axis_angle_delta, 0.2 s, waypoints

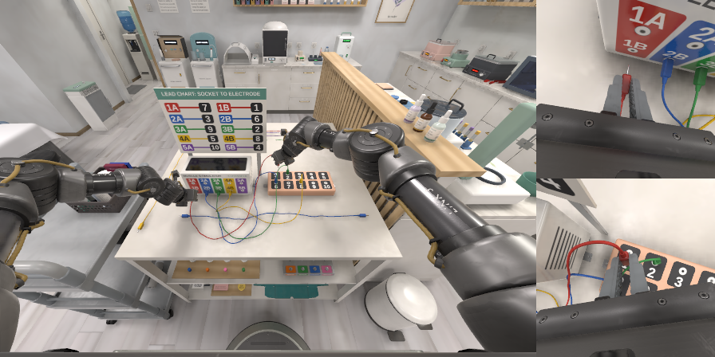R 781 -51 151, 48 25 -84, 50 -86 3, 12. L 648 349 49, 55 1 -84, 1 -100 0, 12. Base. Head 0 45. Camera 131 0 692, 71 0 -71, 0 -100 0

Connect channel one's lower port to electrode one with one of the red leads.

right position: 1.4 0.4 -0.7; rotation: 0.58 -0.81 0.00 8.6; gripper: 0.0
left position: 0.0 0.0 0.0; gripper: 0.0
base: 0.0 0.0 0.0
head: 0.1 0.0
